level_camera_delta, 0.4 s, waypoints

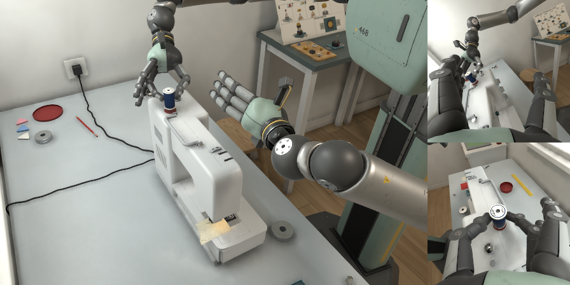R -111 472 774, 14 50 -85, -99 -1 -17, 21, tips 0 -21 144, 23 79 145, 0 18 146, -23 79 145. L 79 404 664, -25 7 96, 88 42 20, 126, tips 0 76 145, 23 -74 147, 0 -74 147, -23 -74 147. Base. Camera 1553, 1 63 78, 100 -1 0

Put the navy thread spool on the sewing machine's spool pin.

R500510500500500500486t500519493i500501500m500471486r500501500 L500500500500500500500
